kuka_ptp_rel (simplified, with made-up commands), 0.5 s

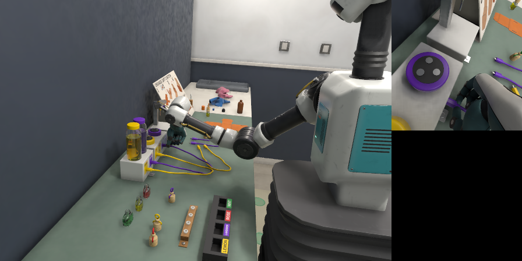R joints 41 18 70 -1 -96 88, 581 -419 29, 23 33 -91, -3 -94 -35, 0, tips 17 37 106, 19 54 108, 7 45 63, -10 43 56, -22 42 51. Torso joints 299. Base. Camera 295 685 573, 14 -92 -37, -98 -17 5

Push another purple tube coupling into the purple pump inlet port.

PTP_REL {A1 -1.17, A2 0.65, A3 1.59, A4 0.80, A5 -0.43, A6 0.16}
SET_thumb({thumb_x -1.2, thumb_y -8.5, thumb_z 4.1})
SET_index({index_x -2.0, index_y 10.2, index_z 4.1})
SET_middle({middle_x 0.0, middle_y -1.0, middle_z 5.0})
SET_ring({ring_x 0.1, ring_y -1.2, ring_z 2.4})
SET_little({little_x -0.5, little_y 0.3, little_z 1.2})
SET_base({forward 0.4, left 0.0, turn_left 0.06})
